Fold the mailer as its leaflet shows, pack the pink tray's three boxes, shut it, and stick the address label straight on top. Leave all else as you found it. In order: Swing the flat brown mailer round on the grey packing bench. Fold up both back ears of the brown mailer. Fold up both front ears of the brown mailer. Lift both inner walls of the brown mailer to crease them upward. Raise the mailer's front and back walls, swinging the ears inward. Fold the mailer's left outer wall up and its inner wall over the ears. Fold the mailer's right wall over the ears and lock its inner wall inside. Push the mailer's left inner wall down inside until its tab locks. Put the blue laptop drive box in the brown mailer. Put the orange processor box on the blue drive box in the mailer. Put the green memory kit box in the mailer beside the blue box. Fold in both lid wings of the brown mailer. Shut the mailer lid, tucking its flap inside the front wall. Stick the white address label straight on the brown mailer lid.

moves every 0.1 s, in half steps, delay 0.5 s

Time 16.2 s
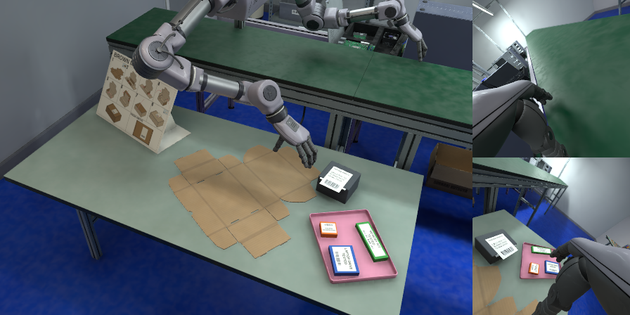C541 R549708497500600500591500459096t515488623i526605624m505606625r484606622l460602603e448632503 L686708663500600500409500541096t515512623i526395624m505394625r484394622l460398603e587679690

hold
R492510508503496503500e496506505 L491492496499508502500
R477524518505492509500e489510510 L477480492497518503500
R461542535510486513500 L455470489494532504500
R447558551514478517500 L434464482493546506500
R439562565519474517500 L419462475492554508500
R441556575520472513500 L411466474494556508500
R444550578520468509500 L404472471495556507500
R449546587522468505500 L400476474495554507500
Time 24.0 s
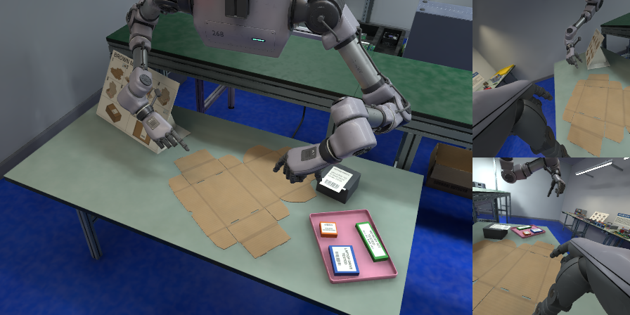C541 R451732538545589509548485414071t515488623i526604624m505543574r489540566l473538559e420656626 L540691453498597522599506485071t515512623i526396624m505457574r489460567l473462559e610671494

B502499495
hold
hold
hold
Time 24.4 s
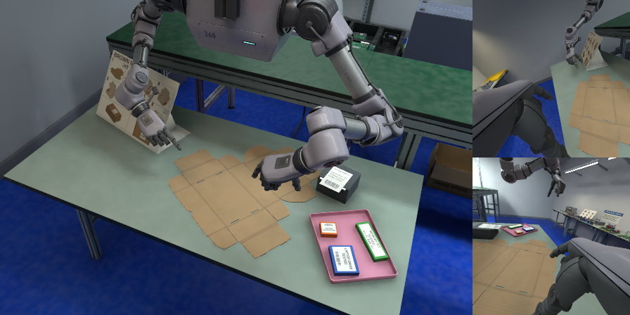C541 R447732539545589505540485410071t515488623i526604624m505543574r489540566l473538559e423656629 L528691447500598522597506476071t515512623i526396624m505457574r489460567l473462559e602671483

R518508514499496502500 L503518512499504502500
R538518528498490504500 L506538527501510503500
R562526543497484503500 L512560547502514505500
R577530549496482505500 L514574558499518508500
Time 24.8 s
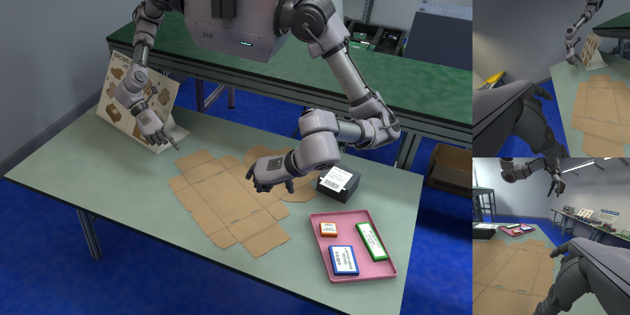C541 R446732540545589504539485409071t515488623i526604624m505543574r489540566l473538559e423656630 L525691446500598522597506475071t515512623i526396624m505457574r489460567l473462559e601671482

R589532550494480504500 L517578566498520510500
R593532547494480504500 L519576567498518510500
R594530539493480501500 L519574567497518512500
R595532537492480499500 L520572570497518512500
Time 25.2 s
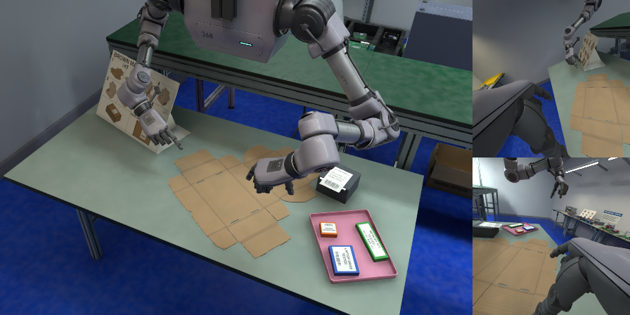C541 R450733543544590505542485411071t515488623i526604624m505543574r489540566l473538559e430657631 L526695449500597522596507471071t515512623i526396624m505457574r489460567l473462559e601673485

R593536537492482499500 L519572572497516512500
R590540539493482497500 L518572573494516513500
R578548547493482495500 L521570572492516514500
R558556552498484495500 L519574572491516516500
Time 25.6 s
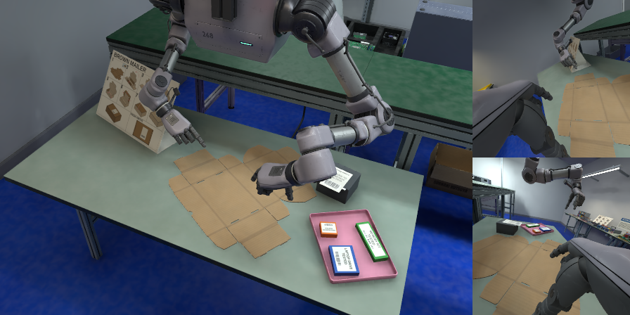C541 R471741555540591507557482420071t515488623i526604624m505543574r489540566l473538559e467661631 L530714464495598522589514457071t515512623i526396624m505457574r489460567l473462559e604677504

R528554530 L516574568489516515500
R504550506 L514578567487514514500
R496530498 L509584559486514511500
L504586550487512510500
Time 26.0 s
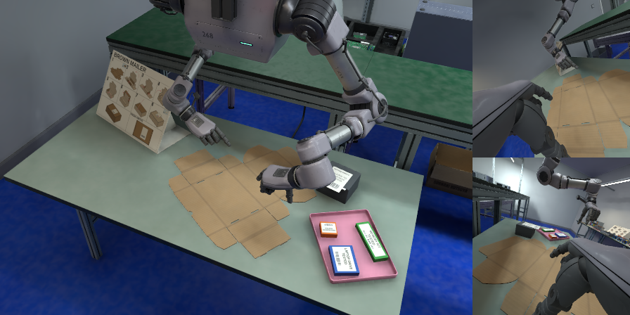C541 R491750563541591507567476430071t515488623i526604624m505543574r489540566l473538559e487660624 L534730480488597519581521445071t515512623i526396624m505457574r489460567l473462559e603678522

R498500499 L500570526493506506500
L501554507
L500528496
L499508497500500500500
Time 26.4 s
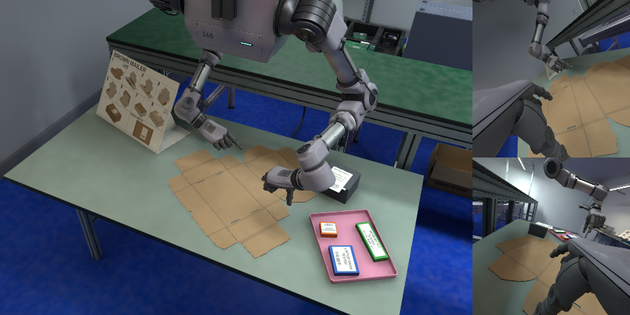C541 R497761568542590509570474433071t515488623i526604624m505543574r489540566l473538559e486664620 L537747495479597513572524435071t515512623i526396624m505457574r489460567l473462559e597679537

hold
hold
L500500500
hold
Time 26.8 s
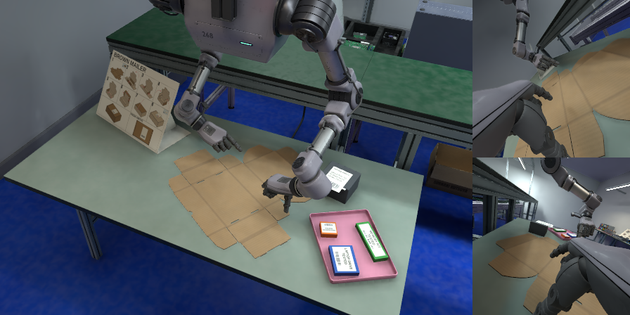C541 R497761568542590509570474433071t515488623i526604624m505543574r489540566l473538559e486664620 L537761499476597510568524431071t515512623i526396624m505457574r489460567l473462559e590682540

R499512497 L498512499
R499532493 L495532496
R499542488 L492542494
R498540490 L493538495
R500532496 L496532498
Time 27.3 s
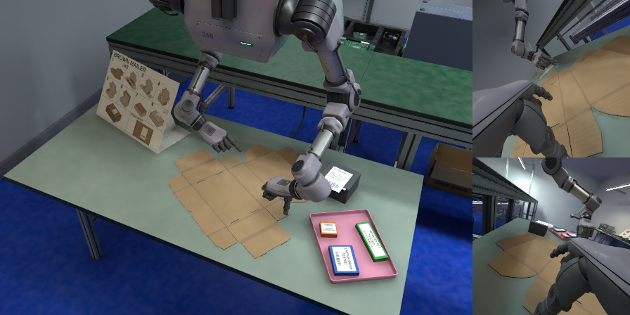C541 R497761568542590509570474433071t515488623i526604624m505543574r489540566l473538559e486664620 L537762499476597510568524431071t515512623i526396624m505457574r489460567l473462559e590682540

R499520497 L498520499
R501512498 L499514502
R500512500 L499510502
L499510502
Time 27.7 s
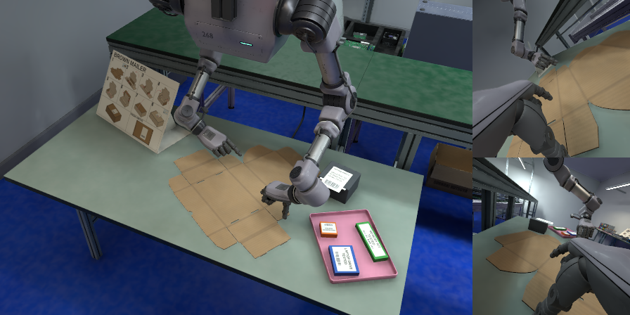C541 R496768567542590509570474433071t515488623i526604624m505543574r489540566l473538559e484669616 L536768499475596510568524431071t515512623i526396624m505457574r489460567l473462559e585685537

R501510503t497501500 L500510500
hold
Rt496500500
Rt495501500
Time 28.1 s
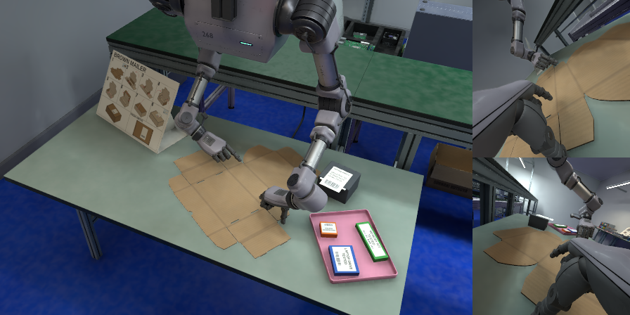C541 R496772566542590510570475433072t517487623i526604624m505543574r489540566l473538559e483671614 L535772498476597509568523431071t515512623i526396624m505457574r489460567l473462559e583686537

hold
Rt494501500
R500508500 L497506501
R500504491 L490504502
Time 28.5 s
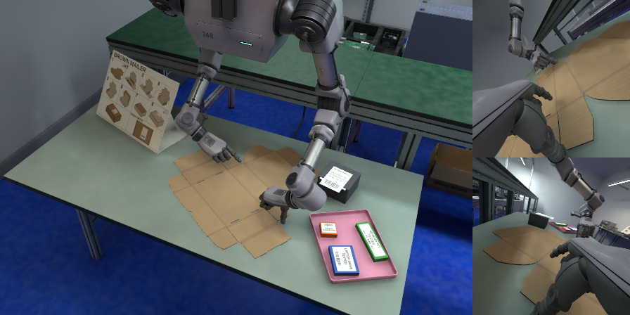C541 R496772566540591511570477433071t518487623i526604624m505543574r489540566l473538559e484671614 L535772498477597508569522431071t515512623i526396624m505457574r489460567l473462559e582686538

R494502484493498497500t493501499 L486502502
R482502481490498498500 L487502501505498504500
R471502481491498500500t492503500 L489502500505496502500
R462502477488496503500 L490502502504496500500t499495502
R456502472485494504500t490501500 L488502503504494500500t499493502
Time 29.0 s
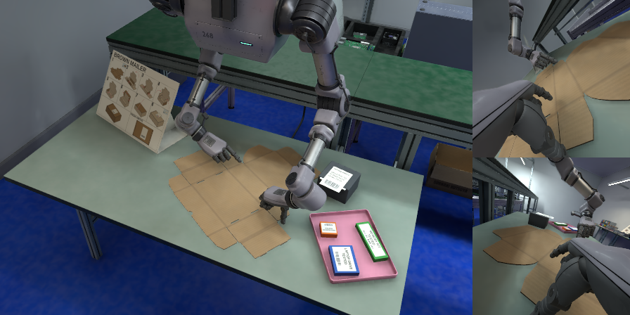C541 R496772566540591511570477432071t517487623i526604624m505543574r489540566l473538559e484671614 L535772498477597508569522431072t515513623i526396624m505457574r489460567l473462559e582686538

R447504470484492506500 L487502505504492500500t499492503
R446504470485492509500t489498498 L487500505504492500500t499491503
R445504467483494508500t488496497 L486500507504492500500t500491503
R447504466483494508500t488495497 L486502507504492500500t500491503
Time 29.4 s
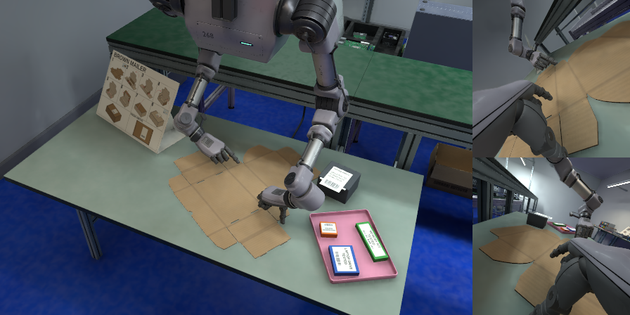C541 R493772563540591508570476433070t518489623i526604624m505543574r489540566l473538559e481672614 L534772499477597509570523433076t516517621i526396624m505457574r489460567l473462559e580687538

R445506465483492508500t488494497 L483502508504490500500t501491503
R448506464484492506500 L482500507504490500500
R444506462483494508500t490495497 L481502509504492500500t502491503
R450506465484494506500t490496497 L482502507504492500500
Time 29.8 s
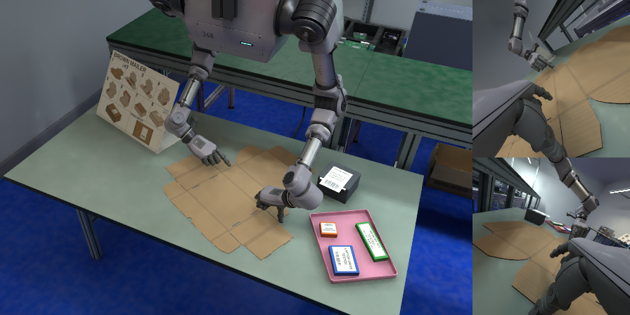C541 R483771557534594502574475438067t518492624i526604624m505543574r489540566l473538559e475675614 L532772500478597510574523437074t514515622i526396624m505457574r489460567l473462559e579687540

R454504466485492504500 L482500507504492500500t502491502
R458504471487494505500t493499499 L482502507504494500500
R467504475489494504500t494501500 L485502504504494500500t502494501
R478496486493496501500t496502500 L494492504t501499501
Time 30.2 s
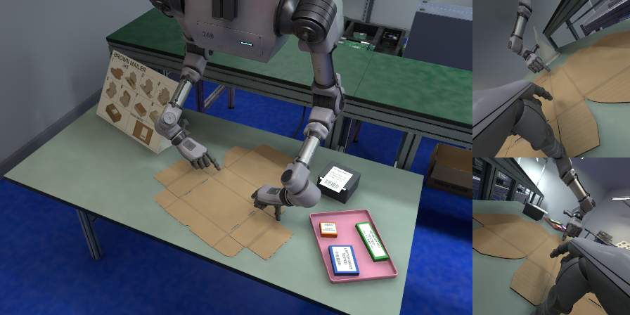C541 R473771550528596495578474443069t515490623i526604624m505543574r489540566l473538559e468677613 L529772501479597511579523443072t514513622i526396624m505457574r489460567l473462559e578686542

R485480500494496499500t497503501 L504476506t500503499
R493474510t503501501 L508472506t499506499
Rt506498501 Lt499504500
R500496500t506497500 L503498499
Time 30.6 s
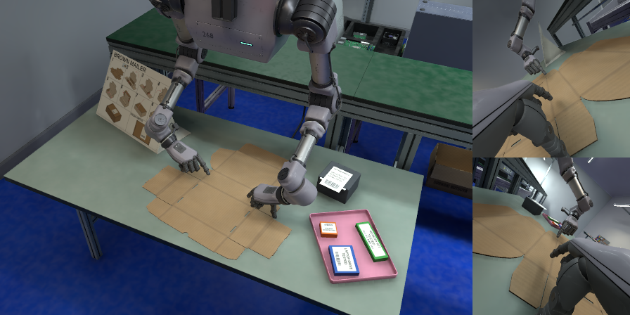C541 R464771544523596488581474447070t511489622i526604624m505543574r489540566l473538559e462680612 L526773502480597512582523447070t515511622i526396624m505457574r489460567l473462559e575687543

Rt504497500 Lt500499501
hold
R502502501t501499500
hold
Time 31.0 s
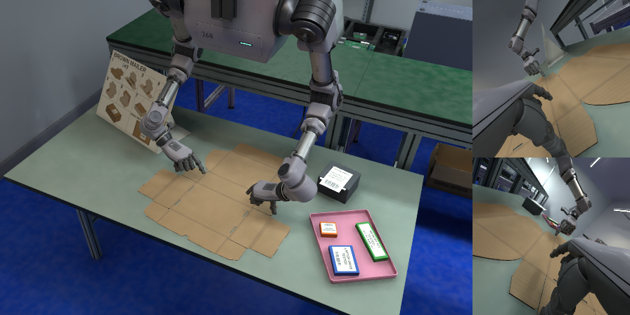C541 R461768544523596486582473450068t510491623i526604624m505543574r489540566l473538559e459678615 L527768503480597512582524449072t515513622i526396624m505457574r489460567l473462559e578685546

hold
R499500502t500502500i499494501 L504502500t500498500i499506501
R498502505501500503500t500505501i499491501 L508502501t500495501i499509501
R497502507503500503500t500508501i499488501 L511502500499498497500t500492501i499512501
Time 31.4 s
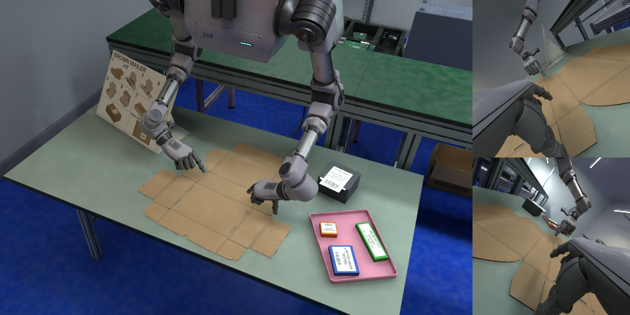C541 R461768544524596486582472450071t515488623i526604624m505543574r489540566l473538559e459678615 L527768503480597513582524449071t515512623i526396624m505457574r489460567l473462559e578685545

R498502510503500503500t500510501i499489499 L511502500t500490501i499511499
R497504512502500505500t500511501i499489494 L513502501499500497500t500489501i499511494
R497504512502500505500t500511496i499490489 L515502500t500489496i499510489
R497504512503500503500t500511491i499490486 L515504500497500497500t500489491i500510486
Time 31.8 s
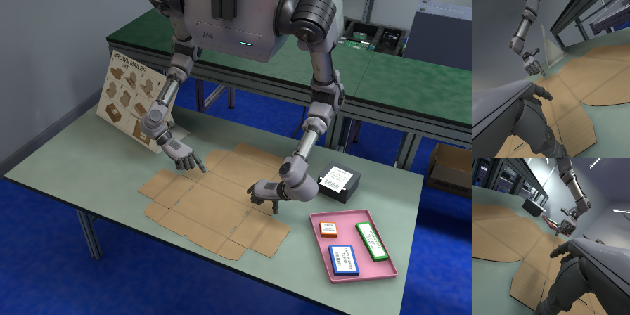C541 R461768544523596486582472450068t515489623i525601625m505543574r489540566l473538559e459678615 L527768503480597512582524449068t515511623i525399625m505457574r489460567l473462559e579685545

R495504511503500503500t500511486i500497493 L515504500497500497500t500489486i500503493
R495504511503500503500t500510487i500496494 L513504501499500497500t500490487i500504494
R498504510503500503500t500504499i500497498 L513504499499500497500t500496499i500503499r500500499
R498506510502500505500t500509502i499488495m500500498r500500498l500500498 L513504499499500497500t500492502i499512495m500500498r500500497l500500498
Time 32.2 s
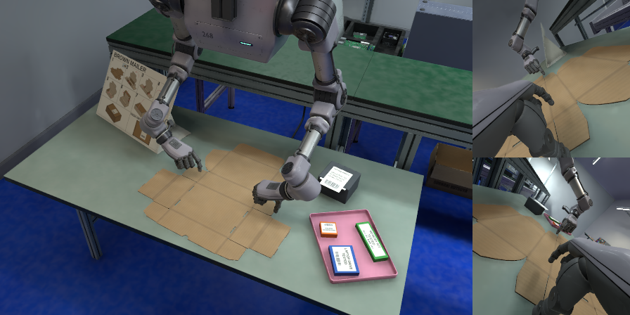C541 R460768546521597487583476449052t515499624i524587624m505543574r489540566l473538559e460677616 L530769503481598512583522449051t515501624i524413624m505457574r489460567l473462559e581684545

R498506510t500501498i500499500m500500501r500501500l500500501 L513504501499500497500t500499498i500501500m500500501r500500499l500500501
R499506508501500503500t501505497i500496499m500500499r500500499l500500499 L511506500t501494495i500504498m500500499l500500499
R498508505t500498496i500505501m500500501r500500501l500500501 L506508501498500499500t500502495i500495501m500500501r500500502l500500501
R499510502502500501500t500498498 L503510499r500500501
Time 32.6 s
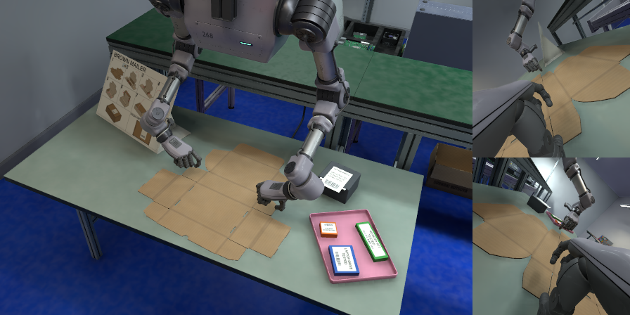C541 R459769549518598489583479449031t515515610i524578611m505543574r489540566l473538559e460676617 L533770503484598510584519449031t516485610i524422611m505457574r489460567l473462559e583683545

R500512500 L499512502
R503518499 L497518501
R503524497 L497522503
R503522497 L497522503
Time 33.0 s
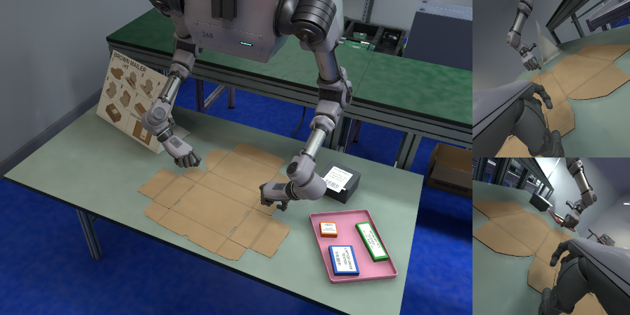C541 R459771551515598490584482449024t516519610i523573609m505543574r489540565l473538559e461676617 L536771503485598510584518449023t516480609i523427609m505457574r489460565l473462559e585683545

R503516499 L497518501
R503512499 L497512501
R501510498 L497508501
R501506498 L500504500
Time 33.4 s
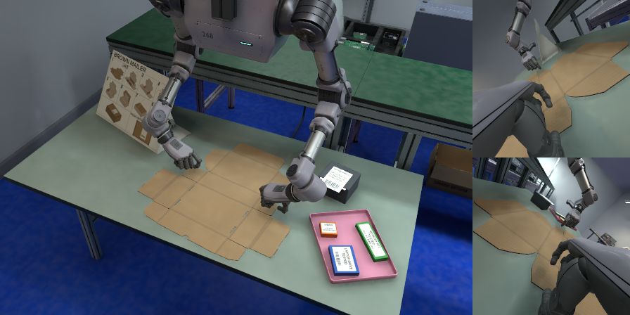C541 R459774551515598491584482448028t515517609i524576609m505543574r489540566l473538559e461677615 L536774504485598509584518448028t516483608i524424610m505457574r489460566l473462559e583684544

L500504500
hold
Lt499500501
L499502502
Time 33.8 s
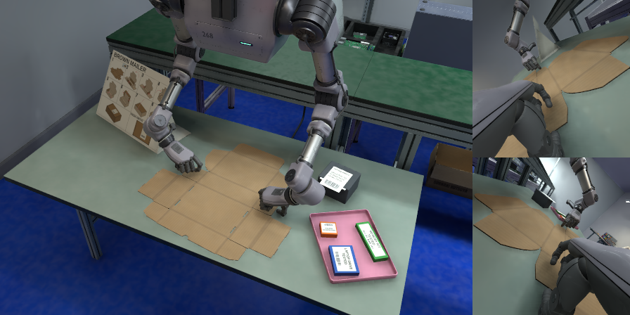C541 R460777550515598491584482448028t515517608i524576609m505543574r489540566l473538559e462679613 L535778504485598509584518448028t516483608i524424610m505457574r489460566l473462559e581685544

R506502496 L494502504
R510502493 L489502506
R512504492t499500501 L488502508t499500501
R510502493 L489502506
R509494495 L493494506t500500501
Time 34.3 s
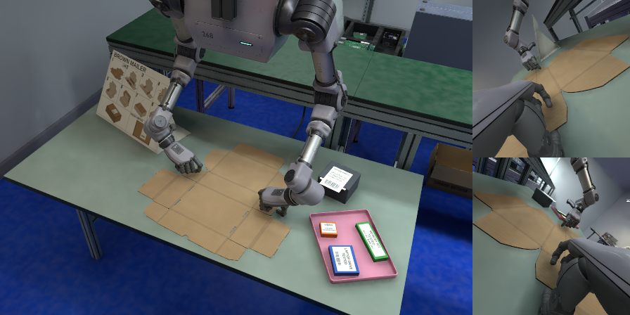C541 R460778550515599491584483448028t516517608i524576609m505543574r489540566l473538559e462679613 L535778504486599509584517448027t516483608i524424610m505457574r489460566l473462559e581685544

R506482496 L494482504t500499501
R509466495t500502500 L491466505
R512458492 L488458508t500497500
R520454489t500504499 L479454513t500496499
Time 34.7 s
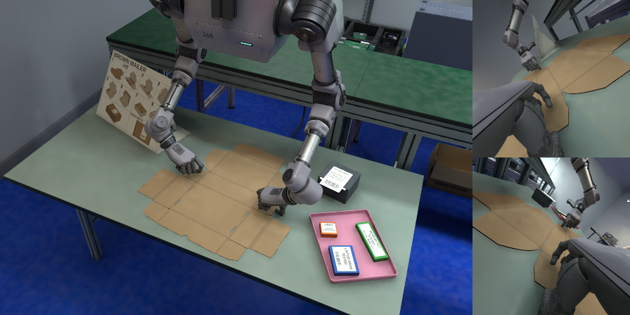C541 R461778550514599491584483448028t516516608i524576609m505543574r489540566l473538559e463679612 L534778505486599509584517448028t515484608i524424610m505457574r489460566l473462559e579685545

R527454483 L473454517
R535458480496500494500t500506498 L466458522504500506500t500494498
R539464476492500488500 L461464524508500512500t500493498
R542472475487500479500t501506499 L458474525515500522500
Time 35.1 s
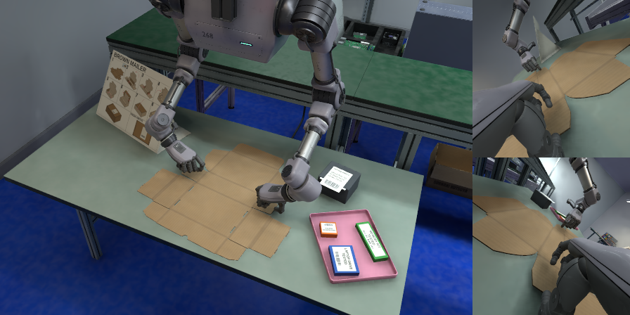C541 R462773549514599491584483448031t515514610i524576609m505543574r489540566l473538559e466677615 L532773505486599509584517448031t515486610i524424610m505457574r489460566l473462559e580683548

R544480474482500470500 L457480527518500528500
R543492473481500468500 L457492529519500530500t500496500
R544498475480500465500 L455498528522500534500t500499501
R544498475478500462500t500499501 L457500529523500536500t501502501
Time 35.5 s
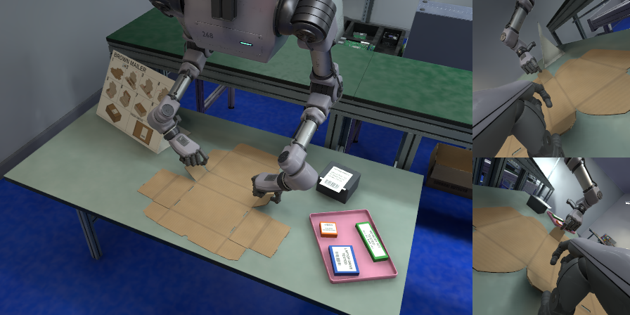C541 R467764546515598490584482449030t515514609i524576609m505543574r489540566l473538559e472674616 L528764508484598509584518448031t515486609i524424610m505457574r489460566l473462559e578681554

R542500475478500462500t500499501 L458500525522500538500t501503501
R536516477480500467500t500498501 L462514522521500536500t500503501
R531530479483500473500 L469530517518500528500
R524534484490500483500t500497500 L477536514511500516500t500503500
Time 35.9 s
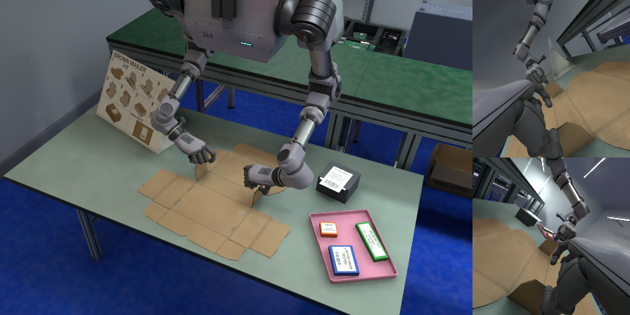C541 R478758539535591478578459453024t516520607i524576609m505543574r489540566l473538559e471677613 L517758515465591522578541452023t515478607i524424610m505457574r489460566l473462559e576683552

R517534490 L482534512
R511530496t500498500 L490528509t500502500
R503520499t500498500 L498520504500500500500t500502500
R491486505 L511486494
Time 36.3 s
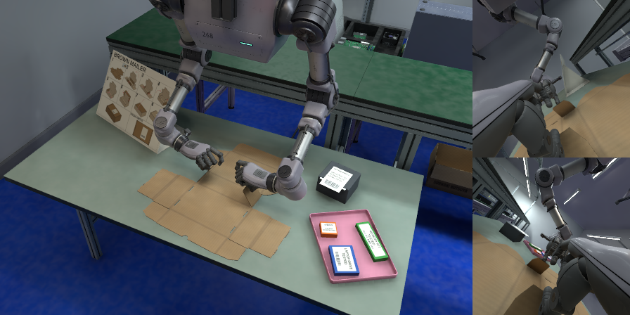C541 R486759534555577466565436460025t516520608i524576609m505544574r489540566l473538559e467681608 L509759520445576534565564460025t516481608i524424610m505457574r489460566l473462559e574686546

R479454513501500503500 L523454488499500497500t500501500
R468444523508500512500 L534444482492500488500
R459450528514500523500 L541450476486500477500
R452462529519500530500t500501500 L548460471481500468500t500499500
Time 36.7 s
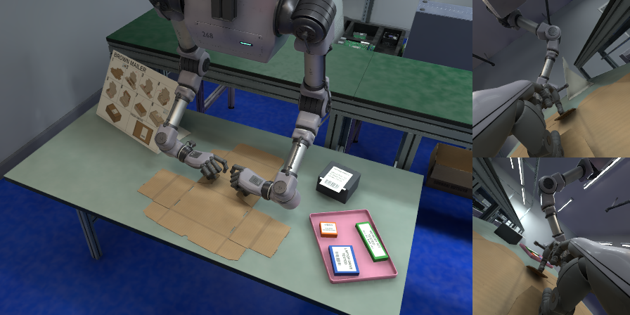C541 R491766531561570463560429463027t516518608i524576609m505543574r489540566l473538559e466686599 L504766523440571537560571463027t516483608i524424610m505457574r489460566l473462559e567690540

R449474532521500536500 L551474468479500464500
R443488534521502537500 L555488465476500465500
R442498533520502535500 L557498464478500466500
R449508521516500524500 L541508466484500476500
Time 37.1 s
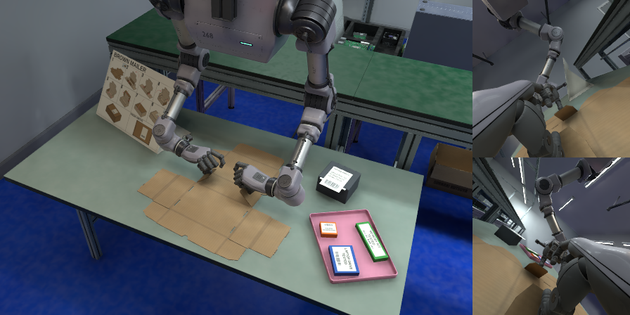C541 R485758535556576466565435460029t516516608i524576609m505543574r489540566l473538559e466680611 L510758519445576534564565460029t516484608i524424610m505457574r489460566l473462559e577685547

R455514504510500517500 L524514460489500484500
R453520477506500511500 L501520448494500489500
R447526457505500509500 L486526433495500491500
R435530434505500509500 L471530413494500493500
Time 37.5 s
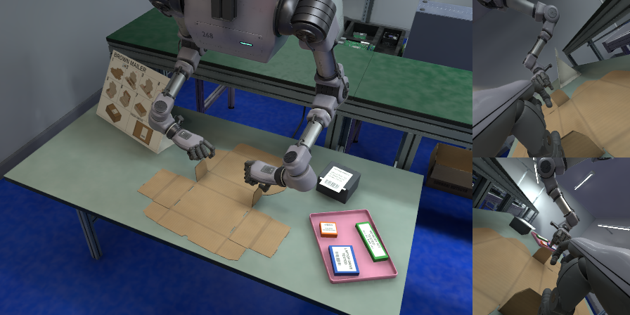C541 R472753543533592479578461452028t516517608i524576609m505543574r489540566l473538559e465672621 L523754512467592520578539451028t516483608i524424610m505457574r489460566l473462559e585680551

R433532425504500506500 L464532403496500494500
R429534414504500506500 L456532397496500494500
R427534409 L450534395
R432530411503500503500 L452532400497500497500
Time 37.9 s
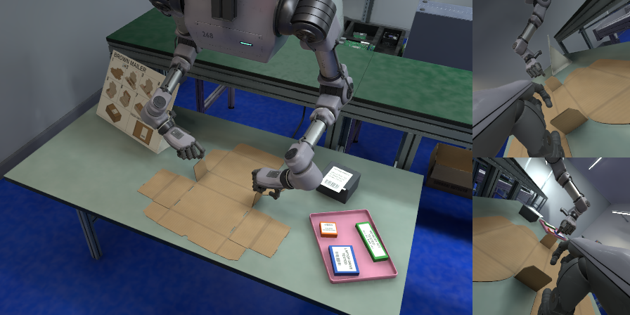C541 R463756543523596486582473449028t516517608i524576609m505543574r489540566l473538559e461674619 L527757504477596514582527449028t516483608i524424610m505457574r489460566l473462559e585682547

R438530418503500503500 L456530406498500495500
R445526430502500505500 L464524419497500497500
R457520448 L473518438497500497500
R477512472 L486512468
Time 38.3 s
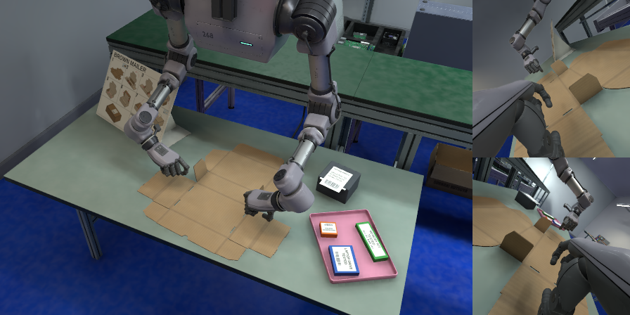C541 R446764525518598489583479449028t516517608i524576609m505543574r489540566l473538559e450687599 L518764480482598511583521449028t516483608i524424610m505457574r489460566l473462559e569693526

L495504491
hold
hold
R502512496 L498512499
